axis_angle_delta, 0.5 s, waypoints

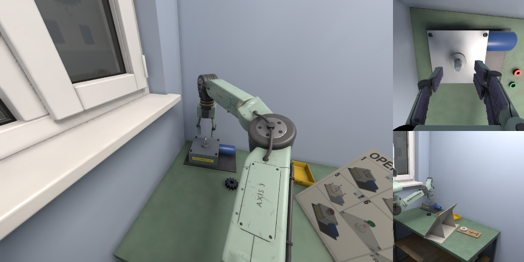R 828 159 170, 0 -1 -100, 9 -100 1, 58. Base. Camera 242 27 535, 82 26 -51, 30 -95 0

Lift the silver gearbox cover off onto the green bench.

position: -0.1 0.1 -6.8; rotation: 0.92 -0.40 -0.03 0.6
